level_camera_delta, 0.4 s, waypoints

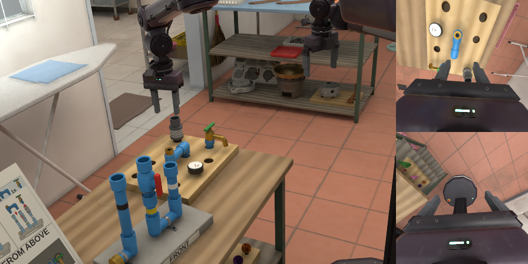R 366 574 1534, 0 100 0, 86 0 51, 110. L -145 586 1322, 0 100 0, -93 0 37, 54. Base. Camera 1588, -4 45 89, 100 8 0

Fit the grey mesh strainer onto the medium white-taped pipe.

R500500500 L509563625500493501500 B500500500
